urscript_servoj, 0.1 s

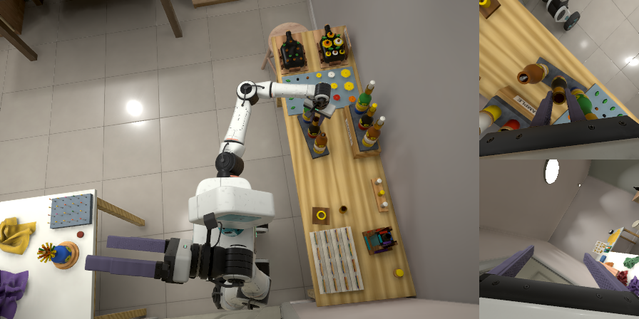R joints 156 -3 -14 31 10 69 -120, -105 -148 1023, -97 8 24, -20 36 -91, 128. L joints 112 78 -105 89 -86 96 -113, 425 510 175, 0 0 -100, -84 54 0, 31. Torso joints 311. Base. Camera 224 -209 1694, -10 33 -94, 99 0 -10
servoj([2.7218, -0.0576, -0.2513, 0.5421, 0.1662, 1.2053, -2.1010]) # right
rq_move(0) # right
servoj([1.9490, 1.3696, -1.8367, 1.5458, -1.4972, 1.6760, -1.9691]) # left
rq_move(194) # left
set_torso([0.311])
set_base([0.000, 0.000, 0.0000])

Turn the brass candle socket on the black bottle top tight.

servoj([2.7231, -0.0585, -0.2513, 0.5411, 0.1663, 1.2054, -2.1010]) # right
servoj([1.9200, 1.3709, -1.8052, 1.5456, -1.5028, 1.6799, -2.4400]) # left
rq_move(255) # left
set_base([0.000, 0.000, -0.0002])
